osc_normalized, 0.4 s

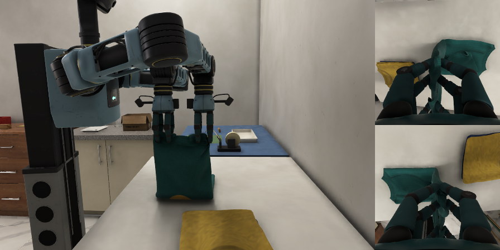R 414 -123 990, -2 -10 -99, -18 -98 10, 0, tips 18 -3 131, 19 11 133, -19 21 130, -19 2 128. L 287 -102 990, -2 -10 -100, 18 98 -10, 2, tips 18 9 128, 19 -10 129, -19 -16 130, -19 3 129. Base. Camera 310 -958 1173, 6 98 -17, 100 -7 -3

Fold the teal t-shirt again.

[0.040, 0.225, -0.074, -0.046, 0.006, 0.003, 1.00, 0.000, 0.000, 0.000, 0.000, 0.000, 0.000, 0.000, 0.000, 0.000, 0.000, 0.000, 0.000, 0.039, 0.222, -0.071, -0.063, 0.006, 0.000, 1.00, 0.000, 0.000, 0.000, 0.000, 0.000, 0.000, 0.000, 0.000, 0.000, 0.000, 0.000, 0.000, 0.000, 0.000, 0.000]
